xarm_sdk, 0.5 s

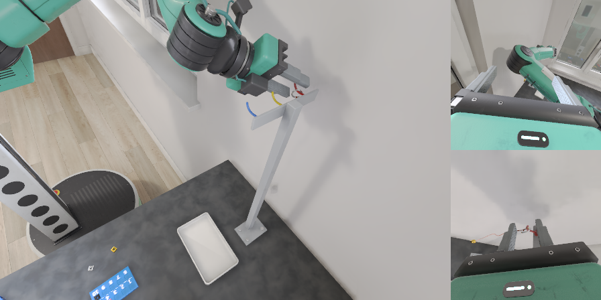R 470 -745 505, 76 -48 -44, 7 -62 79, 38. L 361 -121 764, 29 -93 -22, -96 -29 -5, 110. Camera 93 -923 756, 49 43 -76, 72 -69 8
right.set_servo_cartesian([469.8, -745.3, 504.5, 119.5, -25.5, 43.9])
right.set_gripper_position(291)
left.set_servo_cartesian([360.6, -121.3, 764.4, -168.4, -76.9, -84.3])
left.set_gripper_position(850)

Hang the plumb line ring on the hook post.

right.set_servo_cartesian([461.3, -739.2, 510.2, 119.3, -25.5, 44.0])
left.set_servo_cartesian([360.5, -120.7, 764.5, -168.1, -77.0, -84.6])
